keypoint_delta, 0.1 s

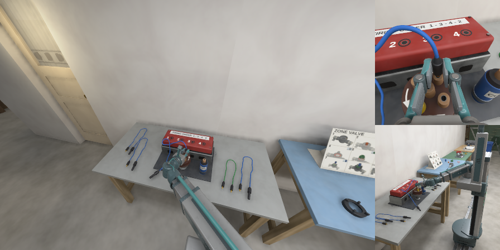R -12 707 583, 41 32 85, 90 0 -43, 17. Base. Camera 901, 0 63 78, 100 0 0

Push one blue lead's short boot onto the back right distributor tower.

R500513500515499493485499507 B500500500
